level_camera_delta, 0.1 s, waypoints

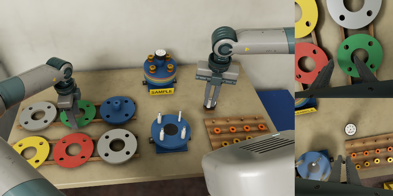R 222 683 626, 0 100 0, 97 0 -23, 14. L -296 798 640, 0 100 0, -9 0 100, 62. Camera 1688, -1 73 69, 100 1 0

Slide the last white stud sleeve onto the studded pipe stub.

R399490487499499501495 L500500500500500500500
